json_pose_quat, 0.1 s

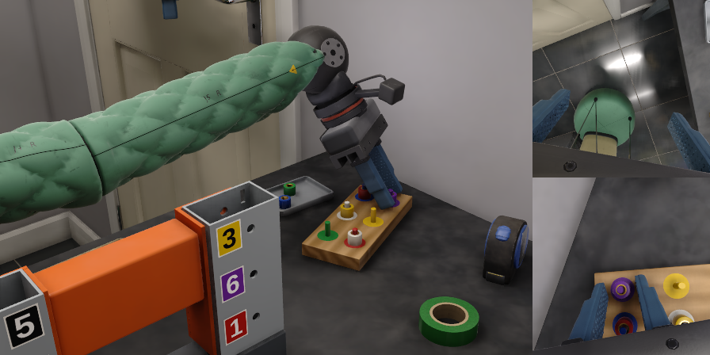R 926 -267 35, 44 -23 -87, -47 -88 -1, 32. L 642 0 254, 0 0 -100, 0 -100 0, 110. Camera 706 -1126 507, 5 89 -45, 100 -8 -4
{"right": {"position": [0.926, -0.267, 0.035], "rotation": [0.060, 0.937, -0.234, 0.251], "gripper": 0.032}, "left": {"position": [0.642, 0.000, 0.254], "rotation": [0.001, -1.000, 0.000, 0.001], "gripper": 0.110}}

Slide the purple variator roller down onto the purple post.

{"right": {"position": [0.926, -0.267, 0.044]}, "left": {"rotation": [0.000, -1.000, 0.000, 0.001]}}
